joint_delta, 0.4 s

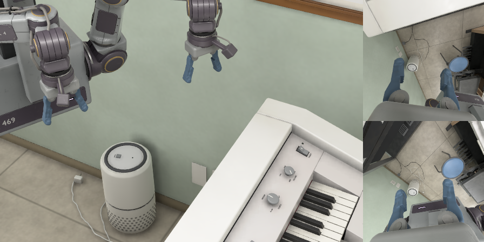R joints 165 -10 54 76 63 -83 -9, 311 -1 1219, 0 0 -100, 0 -100 0, 72. L joints 163 -4 -50 85 -75 -74 27, 334 349 1208, 0 0 -100, 0 -100 0, 72. Torso joints 637. Base. Camera 1320 -285 2034, -66 38 -64, 52 86 -2

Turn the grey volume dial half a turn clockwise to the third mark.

R501498498499499498499500 L500499499501500502499500 B499561372
